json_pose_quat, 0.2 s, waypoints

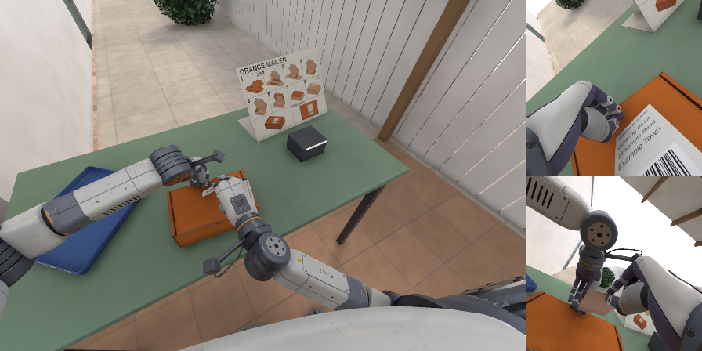R 467 23 969, 77 29 -57, 57 9 82, 0, tips 15 37 124, 17 50 125, 6 44 68, -10 41 61, -21 40 55. L 571 65 870, -5 -14 -99, -100 0 5, 0, tips 14 -45 118, 23 -48 124, 3 -47 123, -12 -48 120, -27 -53 109. Base. Head -13 50. Camera 122 -18 1410, 62 -15 -77, -23 -97 0
{"right": {"position": [0.467, 0.023, 0.969], "rotation": [0.242, 0.545, 0.698, 0.398], "gripper": 0.000, "thumb": [0.015, 0.037, 0.124], "index": [0.017, 0.050, 0.125], "middle": [0.006, 0.044, 0.068], "ring": [-0.010, 0.041, 0.061], "little": [-0.021, 0.040, 0.055]}, "left": {"position": [0.571, 0.065, 0.870], "rotation": [0.069, 0.706, -0.704, 0.031], "gripper": 0.000, "thumb": [0.014, -0.045, 0.118], "index": [0.023, -0.048, 0.124], "middle": [0.003, -0.047, 0.123], "ring": [-0.012, -0.048, 0.120], "little": [-0.027, -0.053, 0.109]}, "base": [0.000, 0.000, 0.000], "head": [-0.232, 0.876]}

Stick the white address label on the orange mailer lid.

{"right": {"position": [0.468, 0.023, 0.968], "thumb": [0.015, 0.040, 0.123], "index": [0.018, 0.046, 0.124], "middle": [0.006, 0.044, 0.069]}, "left": {"position": [0.571, 0.067, 0.866], "rotation": [0.073, 0.707, -0.703, 0.027], "thumb": [0.011, -0.040, 0.119], "index": [0.025, -0.054, 0.127], "middle": [0.002, -0.053, 0.127], "ring": [-0.013, -0.050, 0.121], "little": [-0.027, -0.054, 0.109]}}
